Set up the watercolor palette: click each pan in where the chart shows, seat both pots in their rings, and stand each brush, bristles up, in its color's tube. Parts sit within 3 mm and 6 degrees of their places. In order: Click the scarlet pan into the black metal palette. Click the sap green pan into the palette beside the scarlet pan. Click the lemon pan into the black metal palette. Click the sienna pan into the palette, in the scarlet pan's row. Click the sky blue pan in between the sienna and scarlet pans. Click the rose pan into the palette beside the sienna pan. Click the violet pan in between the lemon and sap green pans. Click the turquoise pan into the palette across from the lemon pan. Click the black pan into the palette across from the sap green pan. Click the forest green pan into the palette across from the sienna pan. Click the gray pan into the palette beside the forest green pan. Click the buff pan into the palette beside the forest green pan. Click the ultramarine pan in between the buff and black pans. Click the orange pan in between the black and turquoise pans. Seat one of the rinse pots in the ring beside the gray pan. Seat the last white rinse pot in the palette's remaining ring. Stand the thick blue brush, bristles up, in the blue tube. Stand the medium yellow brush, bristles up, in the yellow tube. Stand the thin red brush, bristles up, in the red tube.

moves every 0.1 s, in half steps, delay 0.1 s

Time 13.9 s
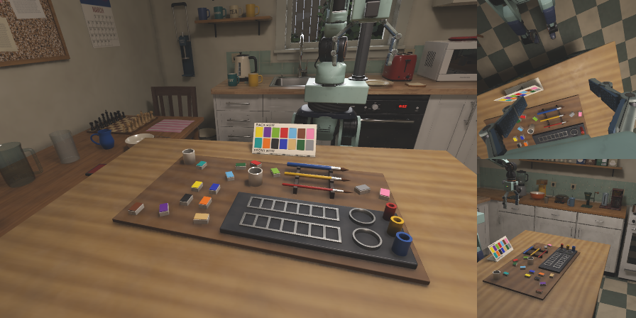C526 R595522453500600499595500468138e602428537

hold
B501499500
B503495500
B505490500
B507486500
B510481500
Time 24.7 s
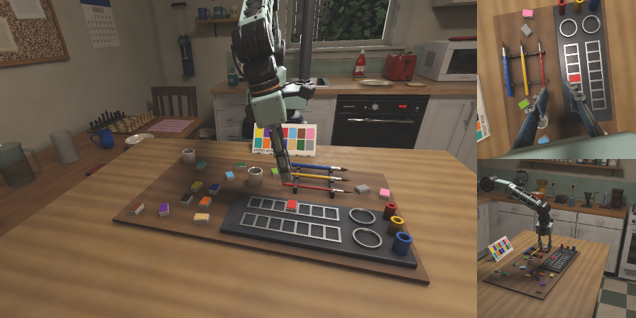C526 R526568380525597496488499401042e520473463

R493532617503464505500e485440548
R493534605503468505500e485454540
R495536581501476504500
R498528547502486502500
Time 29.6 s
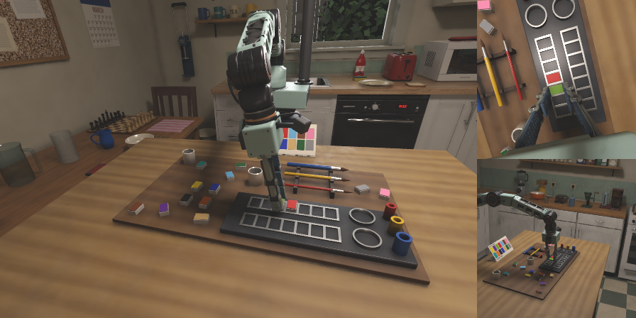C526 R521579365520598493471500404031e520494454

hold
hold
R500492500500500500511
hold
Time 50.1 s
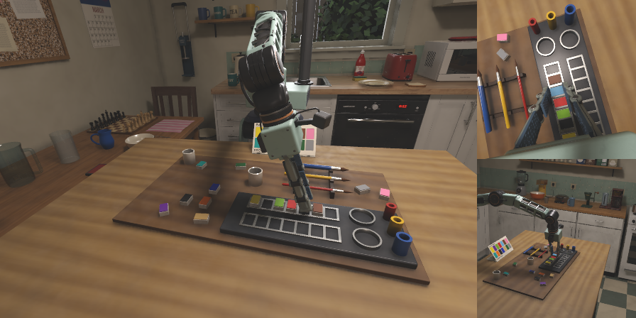C526 R534577362533594490471500404031e524495454

R500516500
R500528502
R500544500
R500548500
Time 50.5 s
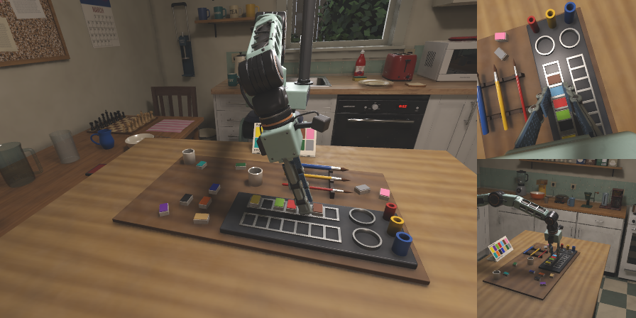C526 R534579361533594489471499404031e524496453

R500544500
R500522502
R500500500
R500496502
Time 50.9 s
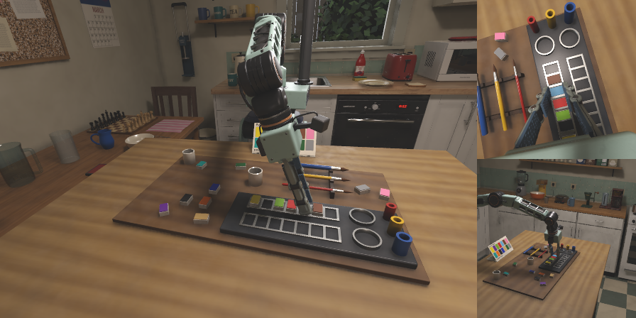C526 R534579361533594489471499404031e524496453

hold
hold
R500494502502500502511
hold
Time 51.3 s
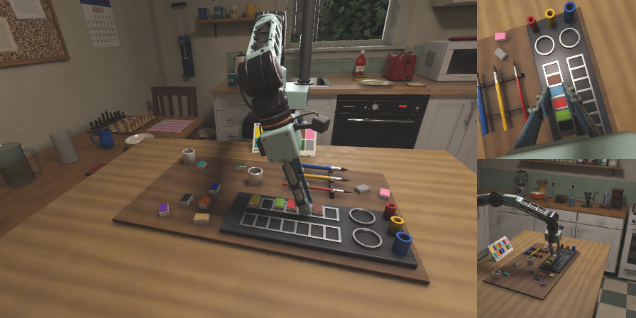C526 R534579361533594490471500404031e524495454

hold
R500500500500500500500
R502498498
R508474502
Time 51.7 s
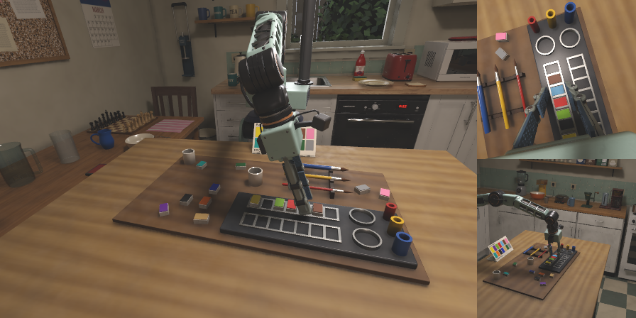C526 R534578362533594490471500404042e524495454

R521450505500502500500
R554452516498508498500
R585472525498512498500
R602490529498514498500
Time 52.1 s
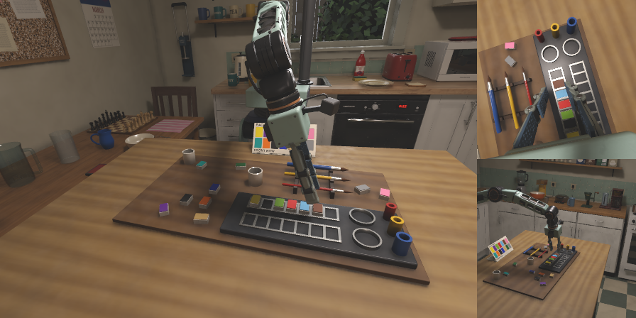C526 R540571363533594489468500405042e527486456

R604504529498514498500
R604512529499514496500
R604514529499514496500
R602516529499514496500
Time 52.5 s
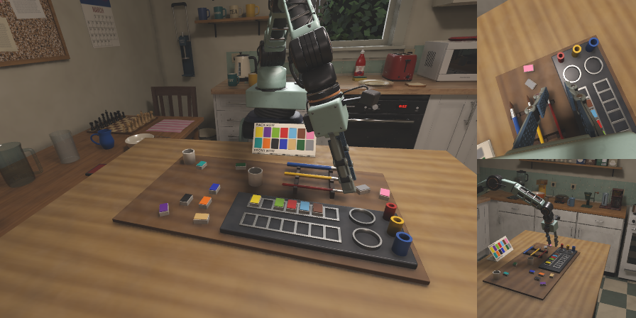C526 R563570369534592484458500409042e538472462

R602518529499514496500
R579520521498510498500
R556524516500506498500
R527516508
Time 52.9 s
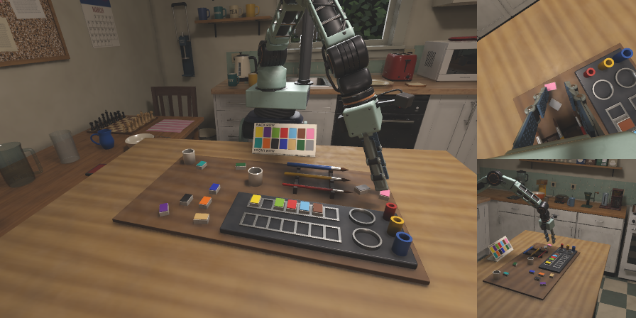C526 R584574375535591479450500414042e549468465

R510506502500502500500
hold
hold
R500512502
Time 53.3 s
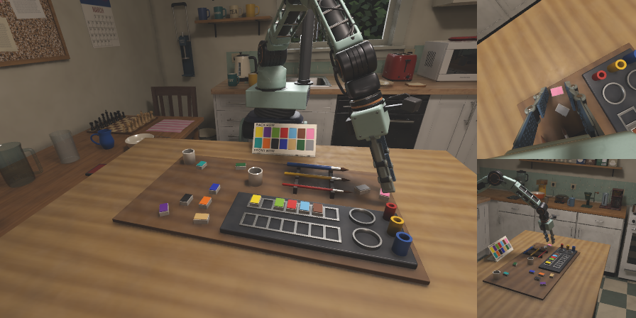C526 R587576376535591479448500415042e551468466

R501522504
R501526504
R502524502
R500518502
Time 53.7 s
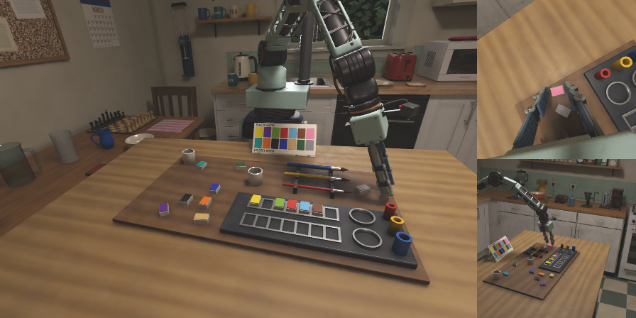C526 R587580377535591479448500415042e551470465

R500506500
hold
R502498500500500500460
R500500500500500500460
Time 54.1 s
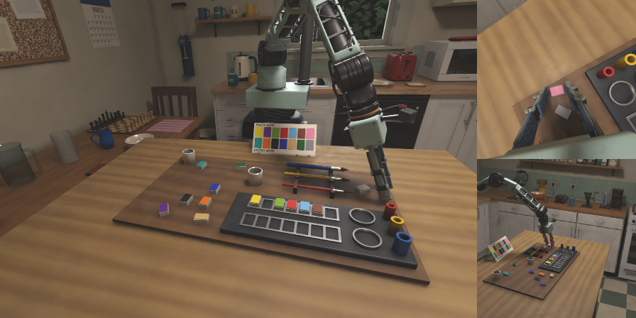C526 R587582377535591479448500415042e551471464

R500500500500500500461
hold
hold
hold
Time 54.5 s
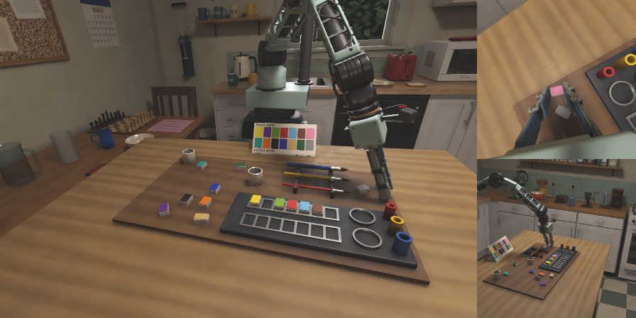C526 R587582377535591479448500415031e551471464

R498498498
R483482492500498500500
R463466482500494500500
R437464470500488500500
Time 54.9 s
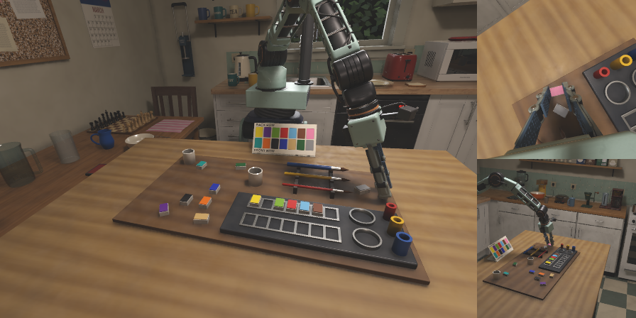C526 R585580376535591479449500414031e550470464

R416476461500484500500
R409482456500484498500
R406484453500484498500
R408488453500484500500
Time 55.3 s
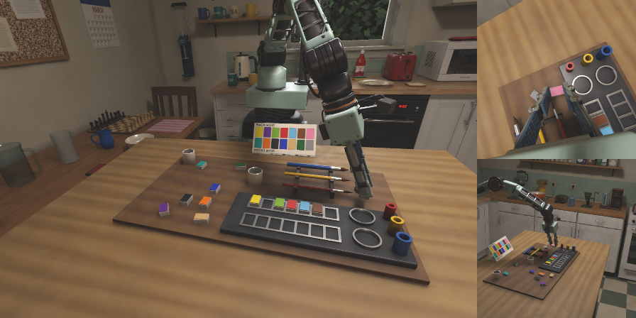C526 R567574367537591484459500409031e540475460

R409492456500484500500
R426502463498486500500
R447510472498490500500
R475508484
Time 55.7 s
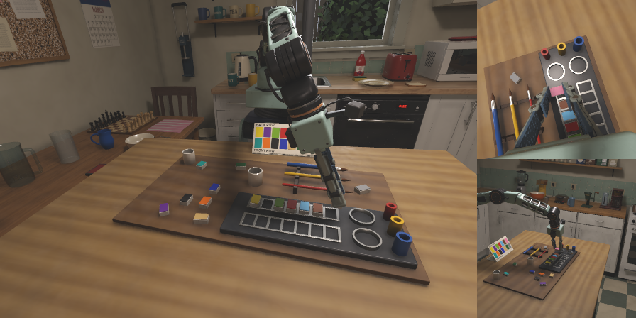C526 R549573359539591488470500405031e530492454

R493504494
hold
hold
R502512502
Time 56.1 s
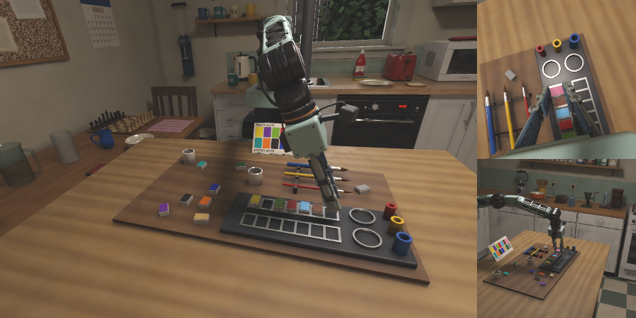C526 R547574357539591488471500404031e528499452

R501522504
R502522500
R500514500
R500514500
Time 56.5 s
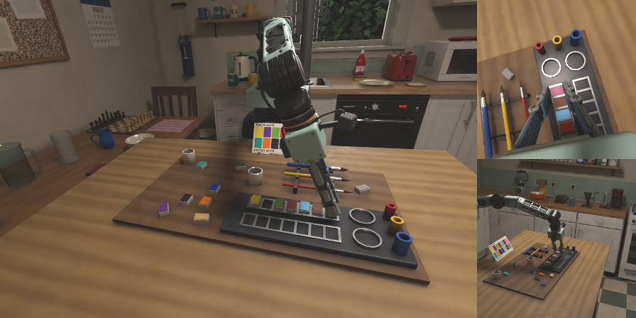C526 R548578358539591488471500404031e528499452

R500516500
R500532500
R500548502
R502552502
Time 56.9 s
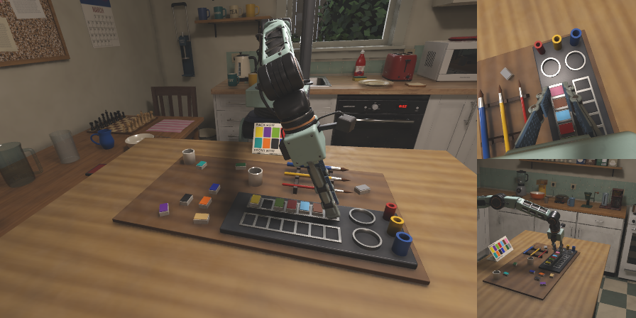C526 R548578358540591487471499404031e528500452

R502548500
R502524500
R502504500
R502500502
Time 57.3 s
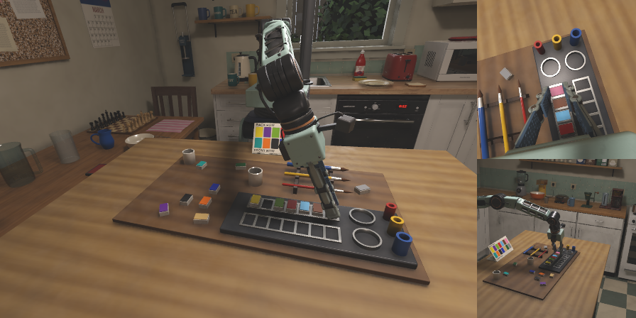C526 R548579358540591487471499404031e528500452

hold
hold
hold
R500500502504500501500
R500498502
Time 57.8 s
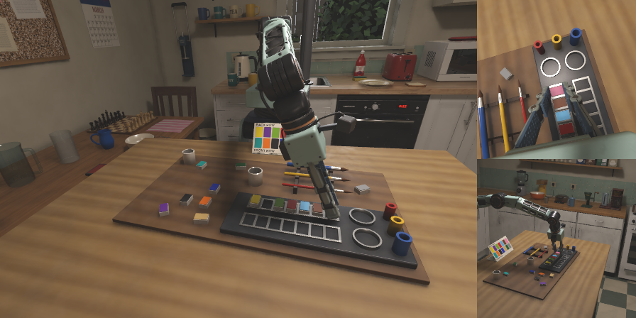C526 R548579358539591487471499404031e528498452

hold
R502496502
hold
hold
R500496502500500500511
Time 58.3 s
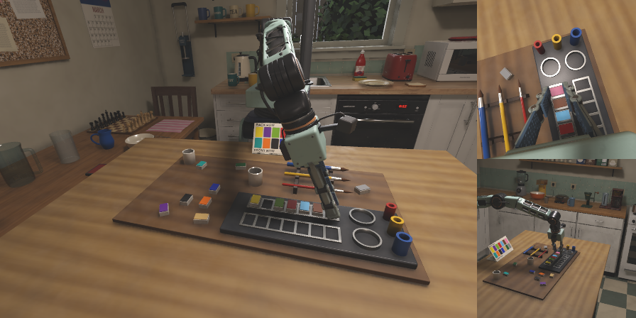C526 R548579357539591488471500404031e528499452

hold
hold
R500504502
R493490503502500502500
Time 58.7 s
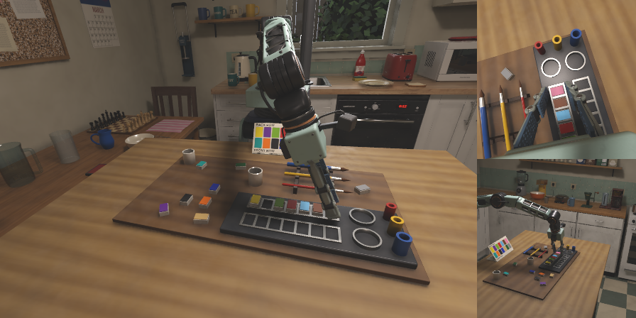C526 R548578358539591488471500404042e528498452

R480464506503496507500
R454454513505490513500
R419470523507482524500
R395490530507478532500
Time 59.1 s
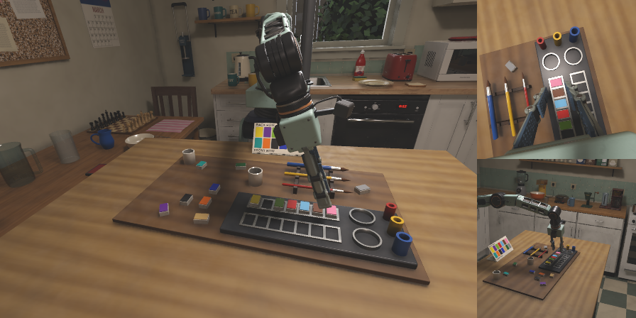C526 R541571360532594492476500403042e528498452

R389500531507476534500
R389502531507476534500
R388504533504478536500
R388502533502478537500
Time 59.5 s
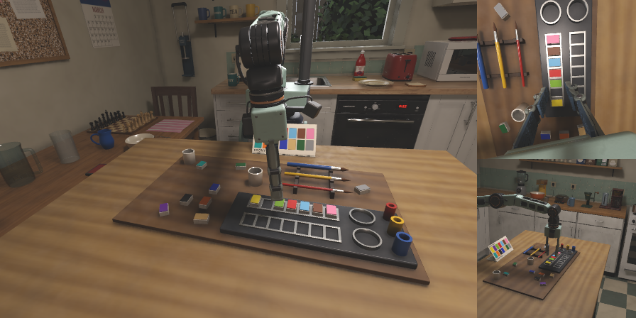C526 R516571366508600499493500400042e525498453

R389498531500476537500
R389502529498476536500
R391502529498476536500
R388502525497478534500
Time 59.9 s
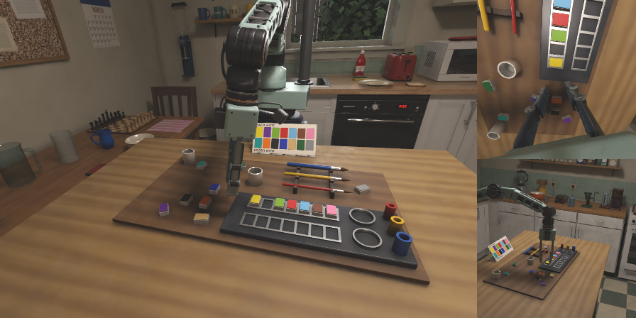C526 R492572373482598498510500401042e526485456

R388504514496480530500
R385512500495484523500
R391518482497490516500
R404522471498494510500
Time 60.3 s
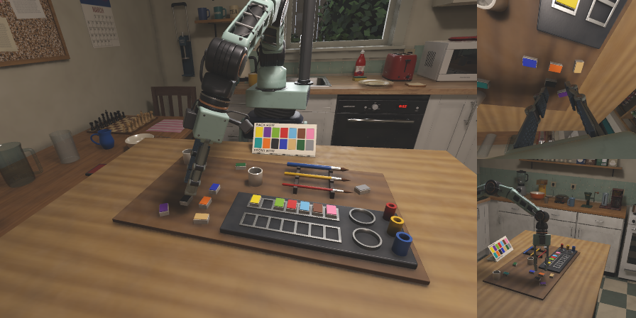C526 R468573374463593491523500403042e525481458

R427520468
R454514476
R480506489
hold
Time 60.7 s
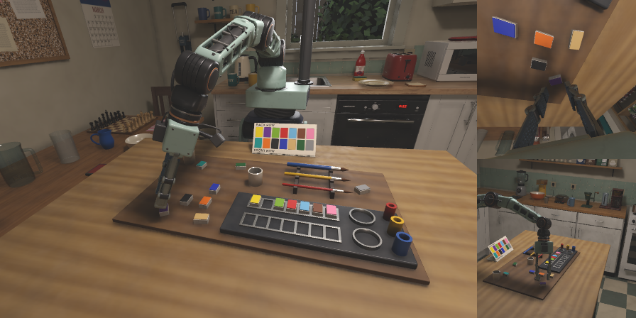C526 R454577369461592491525501403042e514496455

R502498498
hold
hold
R500510500
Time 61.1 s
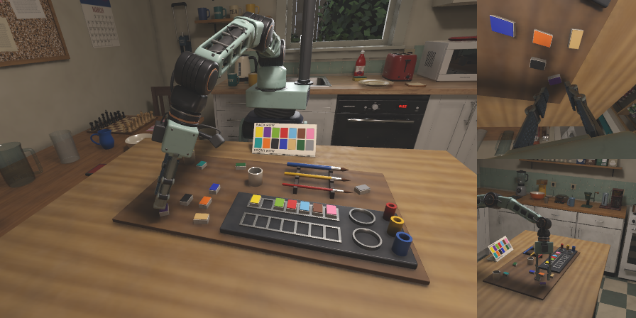C526 R454577369461592490525500403042e514496455

R500522500
R500528500
R500526500
R500516500
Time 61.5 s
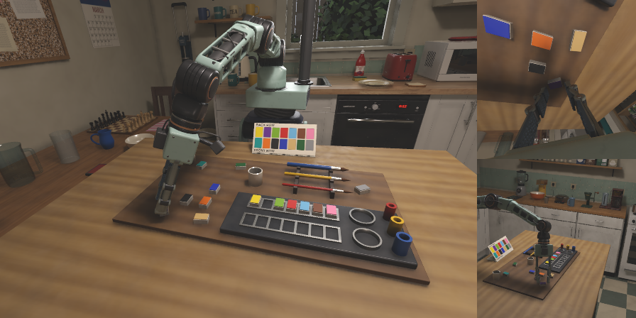C526 R454581369461592490525500403042e514498455

R500506500500500500460
R500500500500500500460
R500500500500500500460
hold
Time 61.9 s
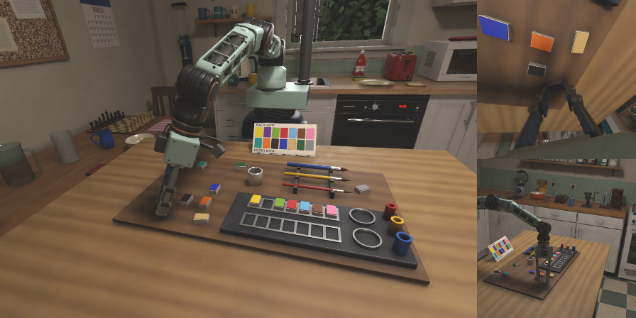C526 R454582369461592490525500403031e514500455

hold
hold
R502498500500496500500
R511484498500484500500
